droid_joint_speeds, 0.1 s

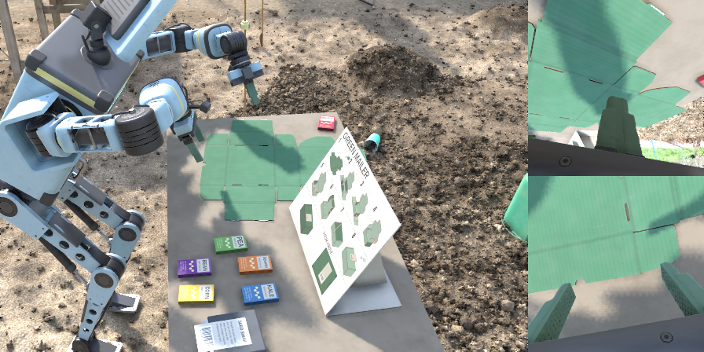R joints 144 26 -100 127 83 -77 94, 434 -50 920, 37 9 -93, 16 -99 -3, 96. L joints 98 64 -55 112 85 -70 160, 558 270 914, 42 -41 -81, 86 48 20, 0. Torso joints 325. Base. Camera 816 -1603 1948, -10 81 -58, 99 13 1

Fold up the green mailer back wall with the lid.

[-0.01, -0.02, 0.00, -0.02, 0.00, 0.00, -0.01, 0.13, -0.01, 0.00, 0.00, -0.02, 0.01, 0.01, -0.02, 1.00, 0.000, 0.002, 0.024, -0.01]
